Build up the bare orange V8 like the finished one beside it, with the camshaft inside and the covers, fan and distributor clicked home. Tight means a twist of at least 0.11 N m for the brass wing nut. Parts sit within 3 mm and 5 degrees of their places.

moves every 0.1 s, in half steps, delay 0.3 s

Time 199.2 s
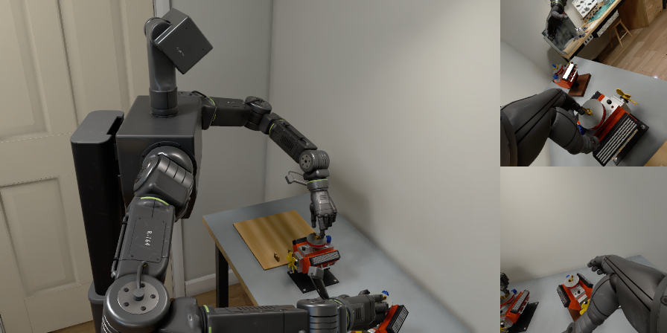C527 R553665429499558581600499502081t512479597i517601598m503601598r489601596l477596579e458627379 L553693532500600500479500598028t513488604i511430605m505463562r492466555l482467550e505634613

L501498492500546500500i502499500
L501500494500534500500i502500500
L497500497i501499500
hold
hold
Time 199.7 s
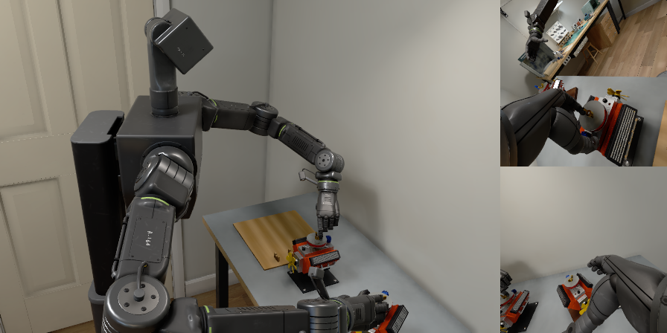C527 R553665429499558581600499502081t512479597i517601598m503601598r489601596l477596579e458627379 L555693530500600499514501599027t513488604i513432606m505463562r492466555l482467550e510636607

hold
hold
L497500501
L500500500
L504498500i500498500
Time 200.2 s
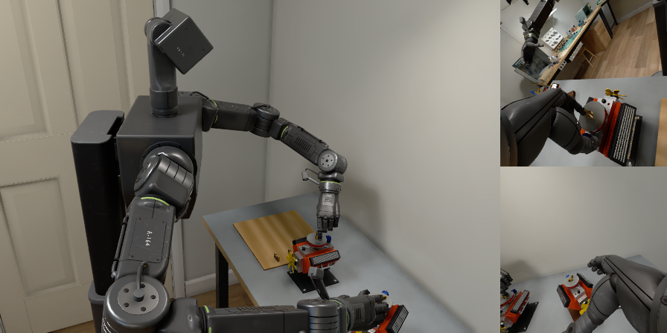C527 R553665429499558581600499502081t512479597i517601598m503601598r489601596l477596579e458627379 L555693529500600499519501598027t513488604i513433605m505463562r492466555l482467550e512637605

L508496501
L508486501
L503478503501498498500i500501500
L495480502501486498500
L488488503500472500500e488486523
L484494502500462500500i500501500e483486528
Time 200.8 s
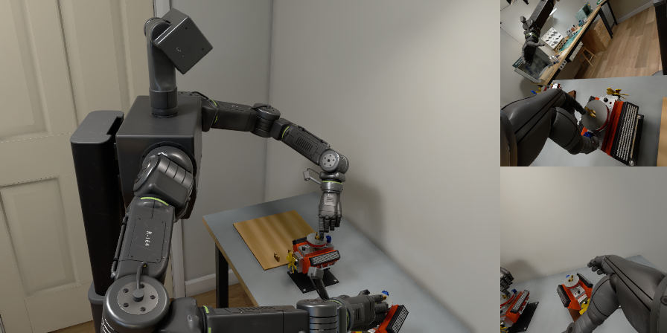C527 R553665429499558581600499502081t512479597i517601598m503601598r489601596l477596579e458627379 L556693529500600499519501598028t513488604i513432605m505463562r492466555l482467550e512637604

L483498503500460500500e481490527
L484500502500458500500e482490525
L484500502500458500500
L482498501498458499500
L482498501498460499500
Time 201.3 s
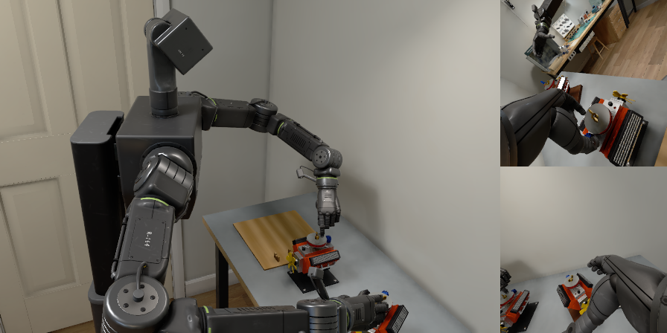C527 R553665429499558581600499502081t512479597i517601598m503601598r489601596l477596579e458628379 L554690529500600500499500600027t513488604i513433605m505463562r492466555l482467550e510634609

L482498501500460500500
L484500502500460500500
L484500502500458500500
L482500501500458500500
L482498501500458500500
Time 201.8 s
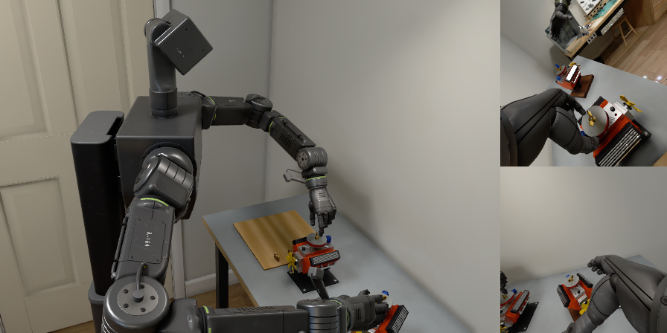C527 R553665429499558581600499502081t512479597i517601598m503601598r489601596l477596579e458628379 L551690529500600500468500595027t513488604i513433605m505463562r492466555l482467550e506632613

L482498501498458499500
L484498502498458499500i500501500
L482500501500460500500
L484500502500460500500
L484500502500458500500
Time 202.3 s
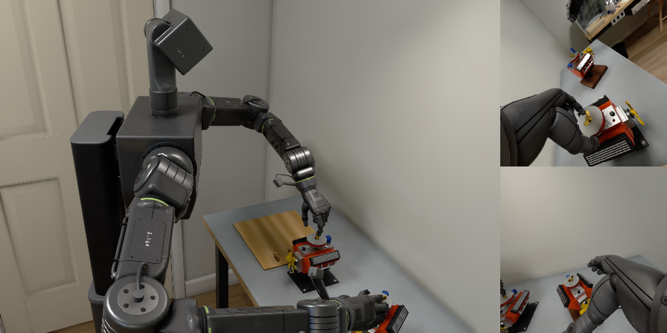C527 R553665429499558581600499502081t512479597i517601598m503601598r489601596l477596579e458628379 L548690529500600501440500580028t513488604i513432605m505463562r492466555l482467550e503634615

L484498502500458500500e501516492
L484498502500458500500e505516489
L482498501500460500500e507518485
L484502502501462498500e506522483
L488512501501472498500
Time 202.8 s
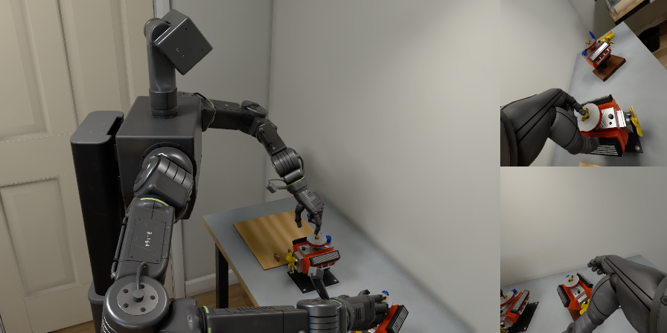C527 R553665429499558581600499502081t512479597i517601598m503601598r489601596l477596579e458628379 L545690529500600500418500557027t513488604i513433605m505463562r492466555l482467550e502639615

L493522501
L501520503500496500500
L508512506500502500500
L513502510500516500500
L514500513500530500500
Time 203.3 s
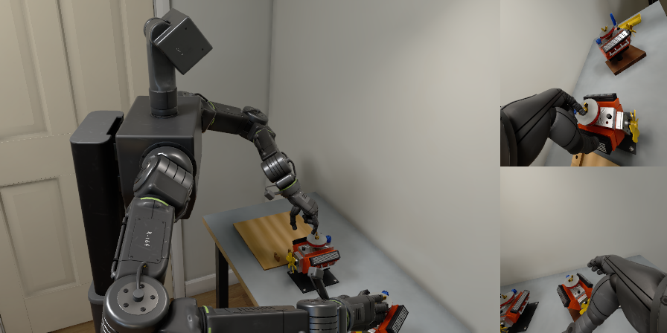C527 R553665429499558581600499502081t512479597i517601598m503601598r489601596l477596579e458627379 L542692529501600501407500536027t513488604i513433605m505463562r492466555l482467550e502643612

L513500515500540500500
L513500515500544500500i499496500
L516500514500544500500
L517500512500544500500i498494500
L517500510500544500500i498493500
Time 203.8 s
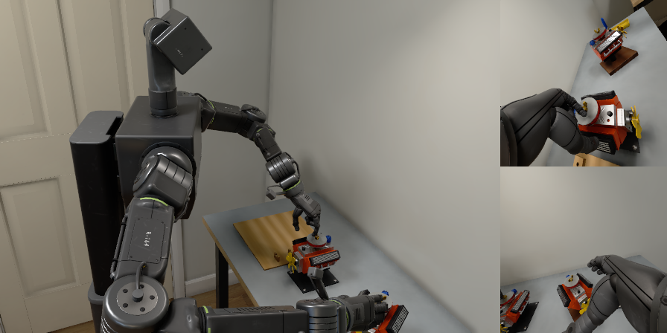C527 R552665429499558582600499502081t512479597i517601598m503601598r489601596l477596579e458627379 L544693531500600501413500549025t513488604i514437605m505463562r492466555l482467550e501641614

L518500508500544500500i498491500
L519500506499544502500e515466500
L520500504500544500500i497489500
L521500503498544499500i497488500
L522500501500544500500i497486500
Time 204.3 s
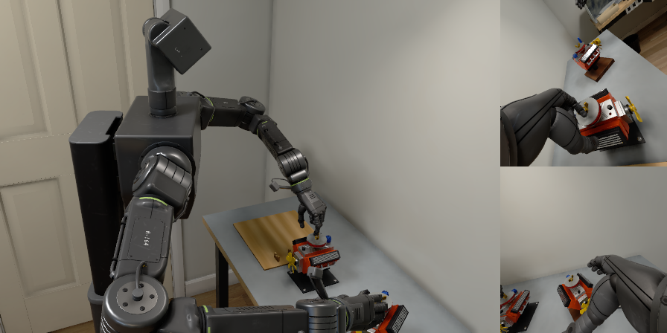C527 R552665429499558581600499502081t512479597i517601598m503601598r489601596l477596579e458627379 L547693532501600501434500575024t513488604i514439605m505463562r492466555l482467550e501635617

L523500497500544500500i496485499
L522500495500542500500i496484499
L521500492500542500500i495482499
L519500491500542500500i495480499
L520500489500544500500i495478499
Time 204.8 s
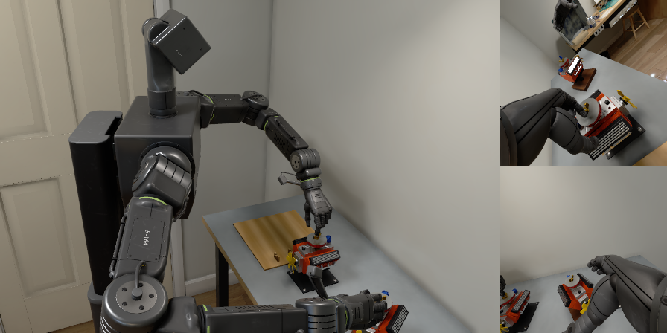C527 R552665429499558581600499502081t512479597i517601598m503601598r489601596l477596579e458627379 L550693533500600500464500593023t513487604i514440605m505463562r492466555l482467550e504631615

L519500487498544499500i494477499
L518498484498544499500i494476499
L516498479498544499500i494474498
L514498478500542500500i493473497e531504459
L512498477500540500500i493471497e531502459
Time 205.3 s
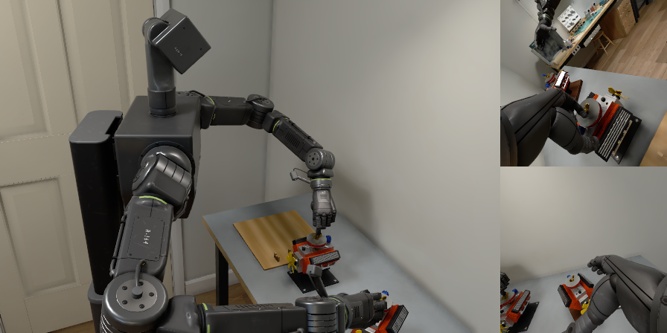C527 R552664430499558581600499502081t512479597i517601598m503601598r489601596l477596579e458627379 L553693533500600500497500600023t513487604i514440604m505463562r492466555l482467550e509632611

L508498477500528500500i493469496
L505498478i493468496
Li492466495
Li492464495
Li492463494
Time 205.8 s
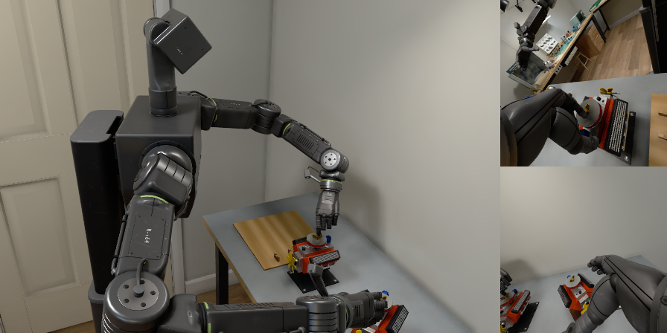C527 R553664430499558581600499502081t512479597i517601598m503601598r489601596l477596579e458627379 L555693532499600499528501596023t513487604i514441605m505463562r492466555l482467550e514634604

Li492462493
hold
Li491463493
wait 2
L502498477
L502498475
hold
L503498473
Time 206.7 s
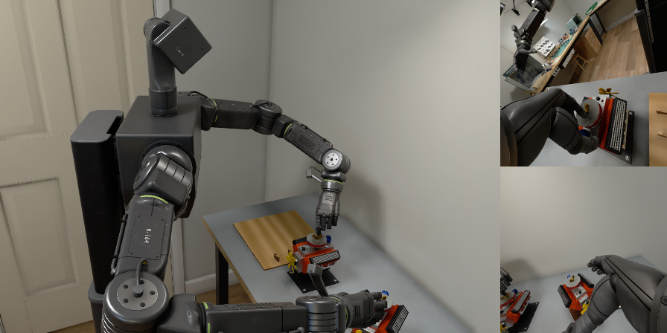C527 R552664430499558581600499502081t512479597i517601598m503601598r489601596l477596579e458628379 L555693532499600500530501595023t513487604i513441605m505463562r492466555l482467550e514634603

L501498472
L502498470
hold
hold
Lt500501500
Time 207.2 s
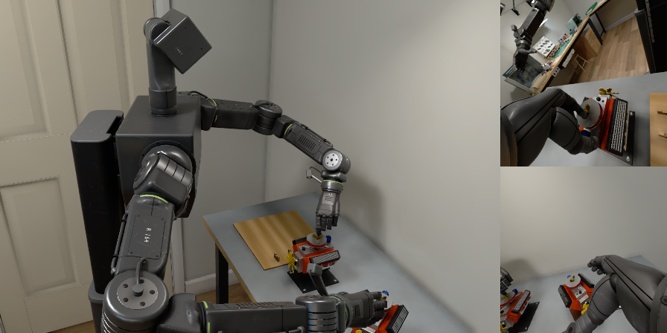C527 R552664430499558581600499502081t512479597i517601598m503601598r489601596l477596579e458628379 L555693532500600500530501595022t513487604i514443604m505463562r492466555l482467550e514634603

hold
hold
Li490459494
hold
hold
hold
Li490459494
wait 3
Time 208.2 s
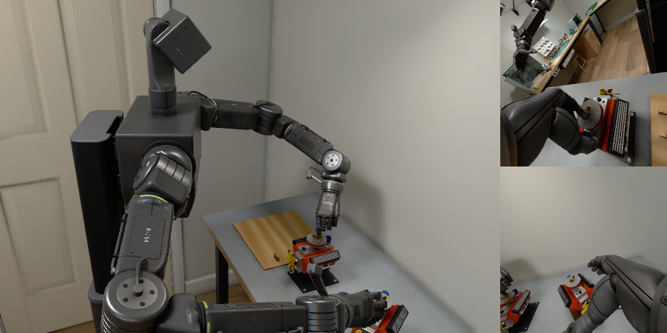C527 R552664430499558581600499502081t512479597i517601598m503601598r489601596l477596579e458628379 L555693531500600500531501595022t513488604i514445604m505463562r492466555l482467550e515634602

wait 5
L504498486
L505498498
L506500507
L504500511
L504500511
L503494508
L502478501501498498500i493474493
L498458495t500506500i495473490
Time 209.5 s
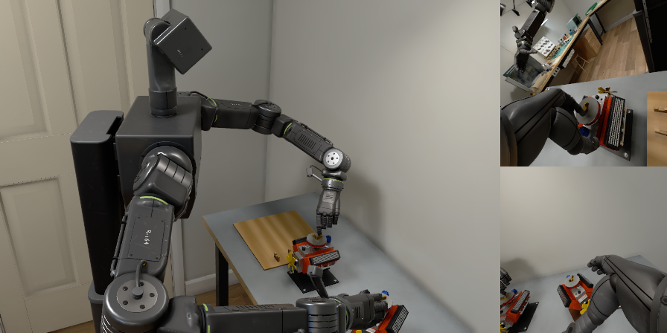C527 R552665429499558581600499502081t512479597i517601598m503601598r489601596l477596579e458628379 L556693534499600499530501595028t513488604i511432606m505463562r492466555l482467550e514634604

L489442495t500512500i496470488
L475436502t500516501i498467485e489466524
L455432522t500517499i503500501
L439428534i505514509
L424422543i504517510
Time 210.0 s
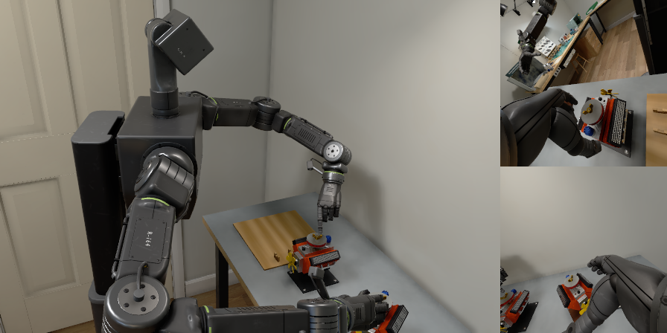C527 R553665429499558581600500502081t512479597i517601598m503601598r489601596l477596579e458628379 L556687535500600500530500595053t513496604i508398596m505463562r492466555l482467550e512631606

L422422542i502511505
L434434534i501505502
L454452525
L476472515
hold
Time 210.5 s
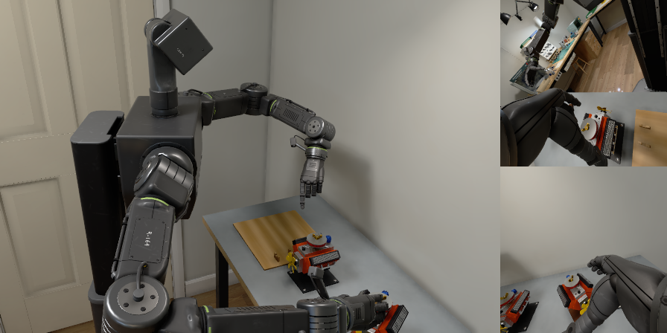C527 R553665429499558581600499502081t512479597i517601598m503601598r489601596l477596579e458628379 L542670542501600500529500596061t513510603i512410603m505463562r492466555l482467550e503623618

hold
hold
hold
hold
hold
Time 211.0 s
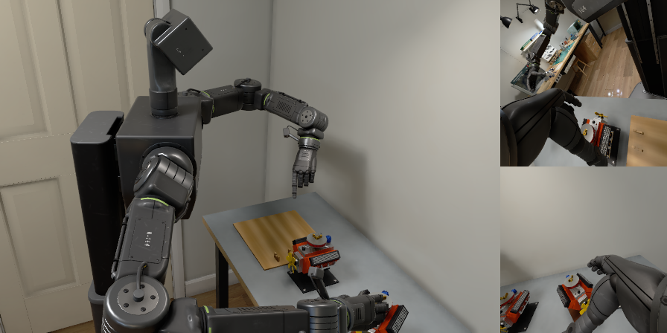C527 R553665429499558581600499502081t512479597i517601598m503601598r489601596l477596579e458628379 L538666545500600500529500596060t513510603i513411604m505463562r492466555l482467550e498621622

hold
hold
hold
hold
hold
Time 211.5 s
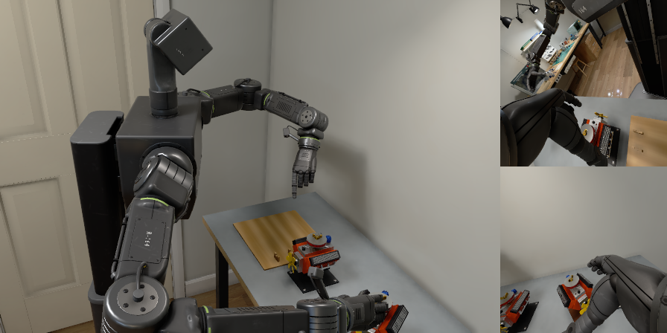C527 R553665429499558581600499502081t512479597i517601598m503601598r489601596l477596579e458628379 L538666545500600500530500596060t513510603i513411604m505463562r492466555l482467550e499621622

hold
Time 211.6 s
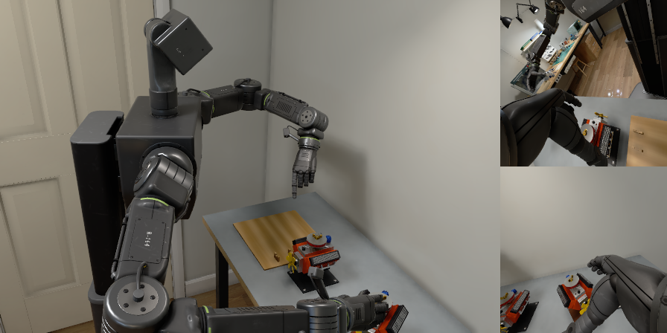C527 R553665429499558581600499502081t512479597i517601598m503601598r489601596l477596579e458628379 L538666545500600500530500596060t513510603i513411604m505463562r492466555l482467550e499621622

hold
hold
hold
hold
hold
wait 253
done
